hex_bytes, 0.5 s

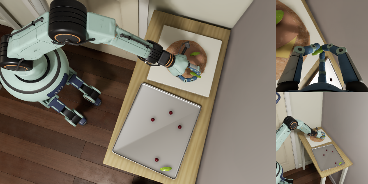R 253 951 331, 82 55 -16, 10 -41 -91, 12, tips 0 -16 147, 8 4 145, -15 10 147. Base. Camera 1036, 0 97 25, 100 0 0

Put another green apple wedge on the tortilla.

8B74C5880A9088A62CFFF800800800800800800800800800800800800
